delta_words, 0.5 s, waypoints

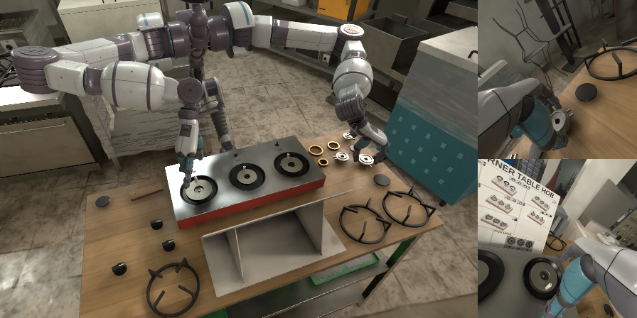R -167 674 640, 0 99 -10, -19 -10 -98, 85, tips 21 -14 152, 22 129 153, 9 54 93. L 496 790 799, 0 100 0, -100 0 8, 52, tips 22 -20 153, 34 -93 154, 9 -93 155. Base. Camera 817, -2 70 71, 100 2 0

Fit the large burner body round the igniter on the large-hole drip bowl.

R left 51 up 8 near 4 tipaway 1 close 21t500514501i500481502m500500500 L left 17 up 46 near 5 cw 3 close 14t501488498i499506499m500506499 B500500500
